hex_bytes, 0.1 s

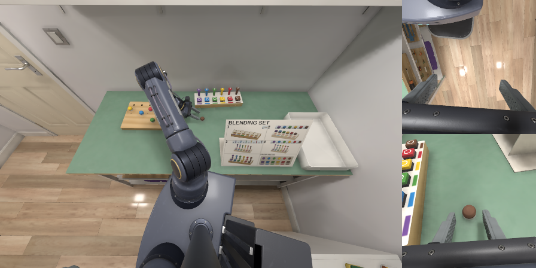R -21 737 578, 77 63 -6, -7 0 -100, 47. L -351 480 -190, 0 100 0, -26 0 -97, 110. Base. Head -75 60. Camera 1588, 0 87 50, 100 0 0

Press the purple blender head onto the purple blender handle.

8217FE7E67BA7C883091E800800800800800800000800800800800800
